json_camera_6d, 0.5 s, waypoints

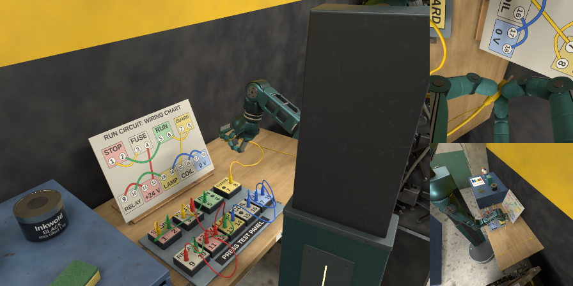R 46 -10 1212, -51 40 76, -38 -90 22, 9, tips 0 -15 136, 8 5 134, -12 7 136. Base. Camera 757, -4 -87 -48
{"arm": {"position": [0.046, -0.010, 1.212], "rotation": [-0.773, 0.174, -0.610, -0.376, -0.900, 0.220], "gripper": 0.009, "thumb": [0.000, -0.015, 0.136], "index": [0.008, 0.005, 0.134], "middle": [-0.012, 0.007, 0.136]}, "base": [0.000, 0.000, 0.000]}

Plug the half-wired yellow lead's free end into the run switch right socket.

{"arm": {"position": [0.010, 0.016, 1.156], "rotation": [-0.379, 0.587, -0.715, -0.714, -0.677, -0.176], "gripper": 0.000, "thumb": [0.000, -0.012, 0.134], "index": [0.009, 0.005, 0.135], "middle": [-0.009, 0.004, 0.133]}, "base": [0.000, 0.000, 0.000]}
